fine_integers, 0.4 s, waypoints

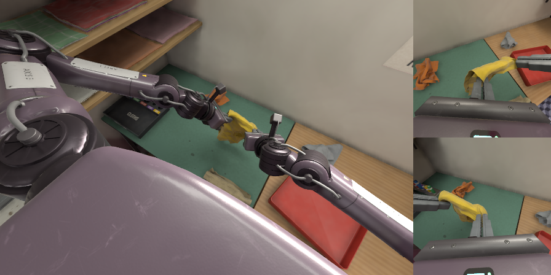R 477 77 304, 67 39 -63, 50 -87 -1, 3. L 475 193 299, 60 -37 -71, -52 -86 1, 3. Base. Head 35 59. Camera 110 40 815, 42 29 -86, 57 -82 0
47658,7702,30382,-25591,-6791,-12088,292,47540,19318,29920,26238,-7261,10866,341,0,0,0,6076,10366

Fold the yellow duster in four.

47720,7290,31241,-25805,-6879,-12037,343,47817,19903,31265,26358,-7053,10991,365,9,1,2,6076,10366
